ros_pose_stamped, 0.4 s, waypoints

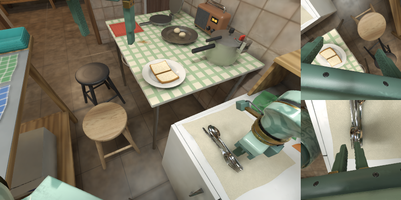R 415 -198 109, -1 0 -100, 79 -61 -1, 16. L 458 219 392, 0 0 -100, 0 100 0, 110. Base. Head 19 52. Camera 191 24 545, 59 20 -79, 32 -95 0
right_pose: {position: {x: 0.4151, y: -0.1980, z: 0.1093}, orientation: {x: -0.898, y: -0.439, z: 0.005, w: 0.002}}
right_gripper: {position: 0.0156}
left_pose: {position: {x: 0.4580, y: 0.2194, z: 0.3919}, orientation: {x: 0.001, y: -1.000, z: 0.000, w: 0.000}}
left_gripper: {position: 0.1100}
base: {forward: 0.0000, left: 0.0000, turn_left: 0.000}
head: {pan: 0.324, tilt: 0.905}

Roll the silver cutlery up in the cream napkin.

right_pose: {position: {x: 0.4210, y: -0.1833, z: 0.1092}, orientation: {x: -0.883, y: -0.469, z: 0.006, w: 0.002}}
left_pose: {position: {x: 0.4581, y: 0.2198, z: 0.3917}, orientation: {x: 0.001, y: -1.000, z: 0.000, w: 0.000}}
base: {forward: 0.0063, left: 0.0114, turn_left: -0.057}
